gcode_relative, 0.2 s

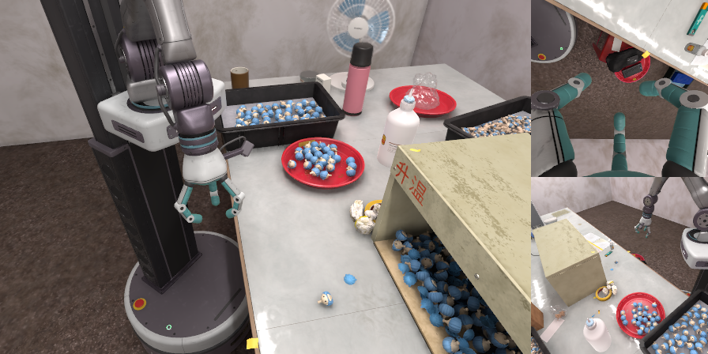R 373 -165 220, 20 -11 -97, 64 -74 21, 57, tips 0 -43 122, 27 16 114, -27 16 114. Camera 685 -454 646, -44 63 -64, 83 56 -1

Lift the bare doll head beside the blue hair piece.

G91 G1 X27.4 Y13.6 Z-14.3 A-3.8 B-1.0 C13.5 S47.6
M100 (thumb) 0.0 6.4 -6.3
M100 (index) 1.2 0.5 -0.7
M100 (middle) -1.2 0.5 -0.7
